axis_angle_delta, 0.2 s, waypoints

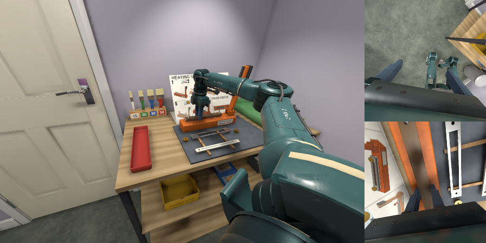R 478 -528 81, 0 0 -100, -91 41 0, 26. L 309 279 220, 0 0 -100, 0 -100 0, 110. Base. Head -42 29. Camera 96 -61 383, 65 -58 -49, -67 -74 0

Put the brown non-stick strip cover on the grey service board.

right position: -0.1 0.1 3.2; rotation: -0.42 -0.91 0.01 0.8; gripper: 0.0
left position: 0.0 0.0 0.0
base: 0.0 0.0 0.0
head: 0.5 -0.1
